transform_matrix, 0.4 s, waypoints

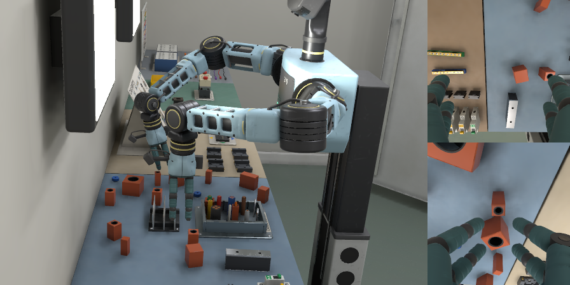R 465 -255 969, -25 -5 -97, 18 -98 0, 32, tips 19 -24 131, 19 24 131, -19 24 131, -19 -24 131. L 410 295 1101, 0 0 -100, 0 -100 0, 112, tips 19 66 131, 19 -66 131, -19 -66 131, -19 66 131. Base. Camera 436 1490 1722, -8 -93 -36, -100 6 6
right matrix: 0.951 0.175 -0.254 0.465 0.169 -0.985 -0.045 -0.255 -0.258 0.000 -0.966 0.969; gripper: 0.032; thumb: 0.019 -0.024 0.131; index: 0.019 0.024 0.131; middle: -0.019 0.024 0.131; ring: -0.019 -0.024 0.131
left matrix: 1.000 -0.001 -0.003 0.410 -0.001 -1.000 0.000 0.295 -0.003 0.000 -1.000 1.101; gripper: 0.112; thumb: 0.019 0.066 0.131; index: 0.019 -0.066 0.131; middle: -0.019 -0.066 0.131; ring: -0.019 0.066 0.131
base: 0.000 0.000 0.000

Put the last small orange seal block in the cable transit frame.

right matrix: 0.952 0.167 -0.255 0.464 0.161 -0.986 -0.044 -0.252 -0.259 0.001 -0.966 0.937; thumb: 0.019 -0.024 0.132; middle: -0.019 0.025 0.131
left matrix: 1.000 0.001 -0.001 0.409 0.001 -1.000 -0.001 0.295 -0.001 0.001 -1.000 1.101
